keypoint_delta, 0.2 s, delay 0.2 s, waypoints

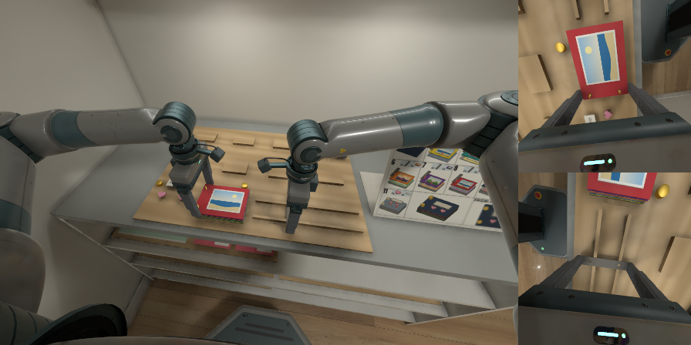R 95 496 302, 0 100 0, 15 0 99, 109. L -172 482 347, 0 100 0, -15 0 -99, 109. Base. Head 9 47. Camera 529, 0 73 68, 100 0 0

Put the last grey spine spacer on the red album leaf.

R501501500500499508497499491 L500500501497499480503501517 B500500500
